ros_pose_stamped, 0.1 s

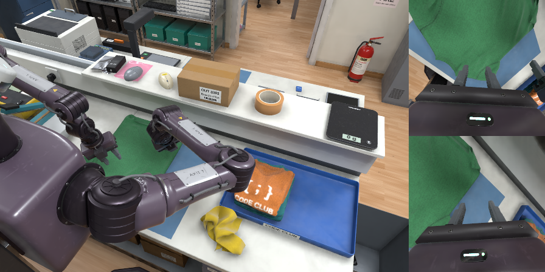R 537 -73 150, 52 8 -85, 65 -69 33, 54. L 366 97 169, 25 -11 -96, 66 -70 25, 40. Base. Camera -108 -491 975, 64 28 -72, 40 -92 -1
right_pose: {position: {x: 0.5374, y: -0.0734, z: 0.1501}, orientation: {x: 0.880, y: 0.388, z: 0.264, w: 0.072}}
right_gripper: {position: 0.0539}
left_pose: {position: {x: 0.3663, y: 0.0968, z: 0.1693}, orientation: {x: 0.918, y: 0.372, z: 0.094, w: 0.100}}
left_gripper: {position: 0.0396}
base: {forward: 0.0000, left: 0.0000, turn_left: 0.000}

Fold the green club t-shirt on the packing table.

right_pose: {position: {x: 0.5560, y: -0.0591, z: 0.1366}, orientation: {x: 0.901, y: 0.329, z: 0.275, w: 0.063}}
left_pose: {position: {x: 0.3656, y: 0.0830, z: 0.1582}, orientation: {x: 0.938, y: 0.319, z: 0.109, w: 0.085}}
base: {forward: 0.0000, left: 0.0001, turn_left: 0.000}
